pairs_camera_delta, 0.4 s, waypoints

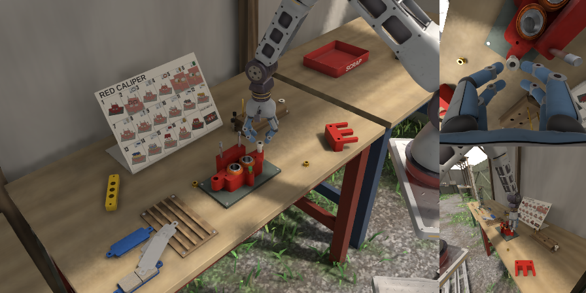R 136 -35 1378, 5 79 61, -98 -8 18, 29, tips 18 -22 147, 18 22 146, -18 22 147, -18 -22 147. Base. Camera 1752, -5 -79 -61

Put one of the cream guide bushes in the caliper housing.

position x=+0 y=-1 z=-1 rotation rx=+0.0 ry=-0.1 rz=+0.2 grip=-8 thumb thumb_x=+0 thumb_y=+6 thumb_z=+0 index index_x=+0 index_y=-5 index_z=+0 middle middle_x=+0 middle_y=-5 middle_z=+0 ring ring_x=+0 ring_y=+5 ring_z=+0
